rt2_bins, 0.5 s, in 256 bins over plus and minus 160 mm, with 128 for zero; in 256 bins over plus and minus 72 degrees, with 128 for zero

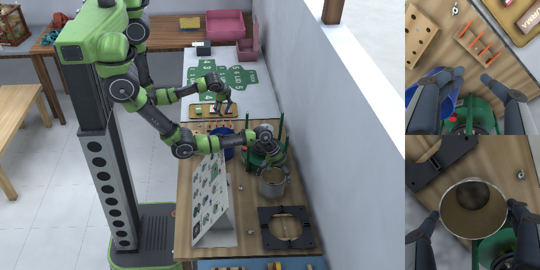R 667 -159 107, 0 0 -100, -88 47 0, 123, tips 0 -71 146, 12 69 147, -12 69 147. L 469 292 150, 0 0 -100, 79 61 -1, 28, tips 0 23 145, 12 -22 147, -12 -22 147. Base. Camera 355 -1271 1327, 0 76 -65, 100 -3 -4

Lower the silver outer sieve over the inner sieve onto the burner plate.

0 128 128 127 128 128 128 71 128 150 129 128 111 129 128 110 129 128 128 128 128 128 128 198 128 128 128 128 128 128 128 128 128 128 128 128
